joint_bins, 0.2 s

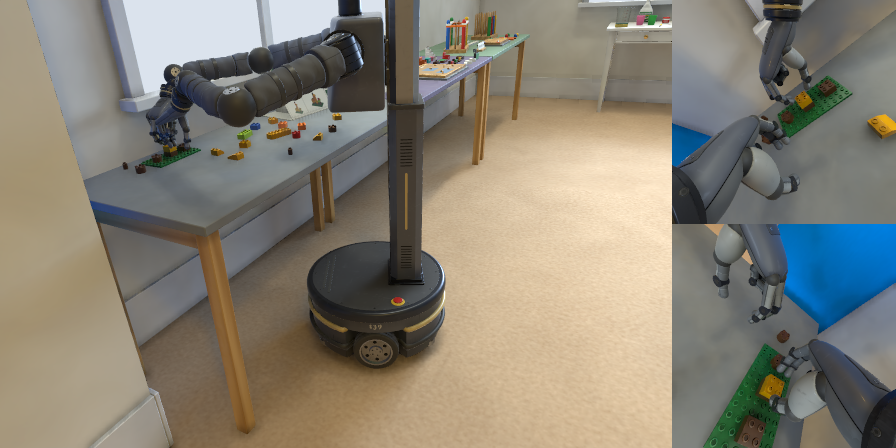R joints 80 3 -78 37 98 -59 -40, 695 32 829, -1 1 -100, 40 92 1, 35, tips 15 21 124, 23 70 126, 6 70 125, -10 41 57, -22 41 51. L joints 71 44 -74 99 58 -63 33, 605 151 843, 0 0 -100, -92 40 0, 46, tips 15 -16 124, 24 -77 126, 7 -77 125, -10 -40 66, -22 -39 60. Torso joints 589. Base. Camera -41 1597 1266, 10 -89 -44, -99 -8 -6

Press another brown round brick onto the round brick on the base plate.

139 149 115 174 125 133 168 125 128 127 128 128 130 128 128 130 128 128 127 131 128 127 132 128 128 128 128 128 128 128 121 128 128 128 128 128 128 128 128 128 128 128 128 128 128 128 127 128 128 128
